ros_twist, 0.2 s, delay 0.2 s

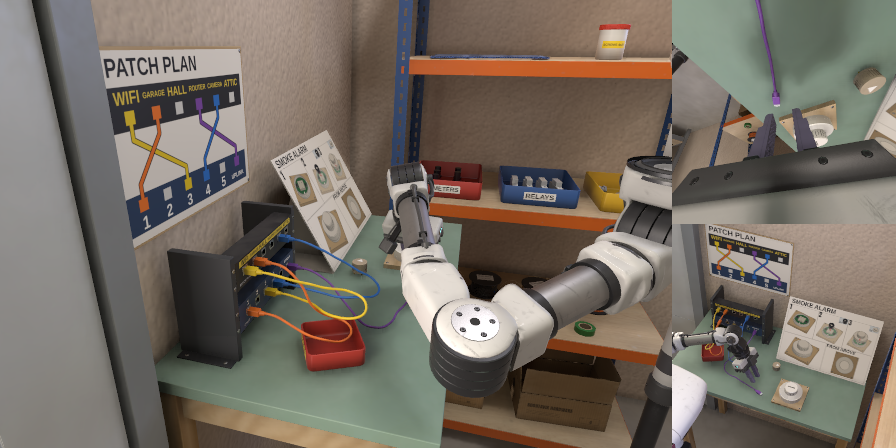R 617 -154 978, -5 -45 -89, 99 -11 0, 24. Camera 476 733 1407, 32 -87 -37, -94 -35 0

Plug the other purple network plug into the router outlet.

twist: {linear: {x: -0.006, y: -0.002, z: -0.005}, angular: {x: -0.01, y: -0.01, z: -0.04}}
gripper: {position: 0.024}
